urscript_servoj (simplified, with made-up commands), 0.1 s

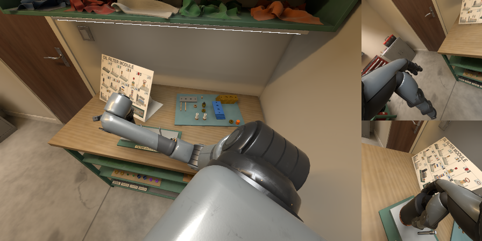R joints 20 15 -20 105 -7 -94 51, 594 -211 120, 0 1 -100, 88 -47 0, 58, tips 16 9 124, 27 82 125, 6 83 125, -13 41 60. L joints 20 47 -7 128 39 -97 36, 542 272 255, 0 0 -100, -100 0 0, 96, tips 17 13 122, 29 -106 123, 6 -107 125, -18 -107 121. Torso joints 731. Base. Head -48 48. Camera 103 -59 624, 45 -50 -74, -74 -67 0
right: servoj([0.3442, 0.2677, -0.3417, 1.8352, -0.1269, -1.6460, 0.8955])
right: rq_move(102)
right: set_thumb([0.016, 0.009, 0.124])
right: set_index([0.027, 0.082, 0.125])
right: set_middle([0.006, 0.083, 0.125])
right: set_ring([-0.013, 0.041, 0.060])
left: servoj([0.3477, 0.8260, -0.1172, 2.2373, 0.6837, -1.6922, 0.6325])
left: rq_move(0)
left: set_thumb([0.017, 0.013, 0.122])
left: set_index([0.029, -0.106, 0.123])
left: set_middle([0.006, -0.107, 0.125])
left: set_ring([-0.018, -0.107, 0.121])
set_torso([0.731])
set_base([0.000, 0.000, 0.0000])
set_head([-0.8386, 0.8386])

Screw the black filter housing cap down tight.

right: servoj([0.4584, 0.1887, -0.3823, 1.6598, -0.2963, -1.8723, 1.2981])
right: rq_move(142)
right: set_thumb([0.019, 0.036, 0.119])
right: set_index([0.026, 0.067, 0.123])
right: set_middle([0.006, 0.070, 0.122])
right: set_ring([-0.013, 0.041, 0.059])
set_base([0.000, 0.000, 0.0002])
